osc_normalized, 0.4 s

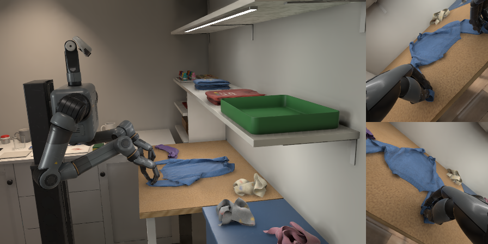R 361 -126 846, 1 1 -100, 100 -7 1, 0, tips 17 53 120, 25 68 124, 6 65 124, -14 63 121. L 359 132 849, 0 1 -100, -98 18 1, 0, tips 13 -47 122, 24 -57 126, 6 -65 123, -13 -56 121. Base. Camera 320 -1634 1463, 14 97 -22, 99 -15 -4

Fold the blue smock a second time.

[0.064, -0.083, 0.116, 0.000, 0.000, 0.000, 1.00, 0.000, 0.000, 0.000, 0.000, 0.000, 0.000, 0.000, 0.000, 0.000, 0.000, 0.000, 0.000, 0.091, 0.033, 0.137, 0.000, 0.000, 0.000, 1.00, 0.000, 0.000, 0.000, 0.000, 0.000, 0.000, 0.000, 0.000, 0.000, 0.000, 0.000, 0.000, 0.000, 0.000, 0.000]
